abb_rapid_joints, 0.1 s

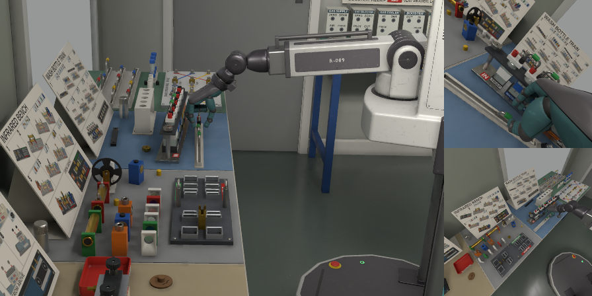R joints -10 83 31 5 -47 -8, 650 137 77, 0 -1 -100, 96 29 0, 25, tips 15 28 122, 24 67 123, 7 68 123, -8 31 78, -18 32 70. Torso joints 640. Base. Camera 61 2127 849, 23 -90 -38, -96 -26 3
MoveAbsJ [-10.4,83.1,31.2,4.9,-46.6,-8.4], vmax, fine, tool0;
g_MoveTo 24.9;
Set_thumb [15.0,27.7,122.2];
Set_index [23.9,67.4,122.8];
Set_middle [6.7,67.8,122.9];
Set_ring [-8.5,31.5,78.3];
Set_little [-18.0,32.1,70.0];
Set_torso [639.5];
Set_base [0.0,0.0,0.0];

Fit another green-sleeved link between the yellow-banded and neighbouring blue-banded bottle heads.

MoveAbsJ [-10.4,82.4,32.5,4.8,-45.9,-8.5], vmax, fine, tool0;
Set_thumb [15.3,28.4,122.3];
Set_index [23.9,68.3,122.8];
Set_middle [6.7,67.4,122.8];
Set_ring [-8.5,31.2,77.3];
Set_little [-17.8,32.2,69.8];
Set_base [-0.1,-0.1,0.0];
